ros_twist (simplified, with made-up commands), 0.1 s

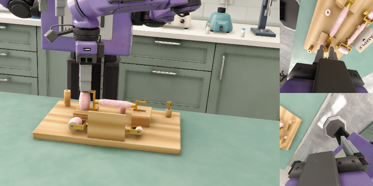R 290 -82 255, 0 0 -100, -72 -70 0, 94. L 554 75 107, 0 0 -100, 98 22 0, 21. Camera 1467 230 437, -94 -1 -35, -4 100 7

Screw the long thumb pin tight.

right_twist: {linear: {x: 0.000, y: 0.000, z: 0.000}, angular: {x: 0.00, y: 0.00, z: 0.00}}
right_gripper: {position: 0.094}
left_twist: {linear: {x: 0.000, y: 0.000, z: 0.000}, angular: {x: 0.00, y: 0.02, z: 2.16}}
left_gripper: {position: 0.021}
